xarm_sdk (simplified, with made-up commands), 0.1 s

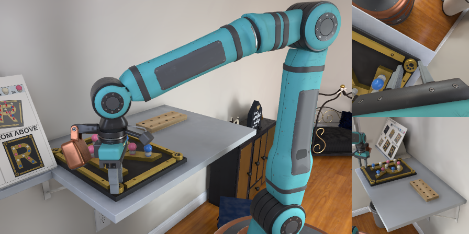R 387 400 37, 0 0 -100, -54 84 0, 40. Camera -68 849 437, 50 -80 -33, -85 -53 1
arm.set_servo_cartesian([386.7, 400.1, 37.4, 179.8, -0.1, -147.5])
arm.set_gripper_position(308)

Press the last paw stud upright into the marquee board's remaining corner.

arm.set_servo_cartesian([384.0, 396.9, 68.5, 179.9, 0.0, -147.5])
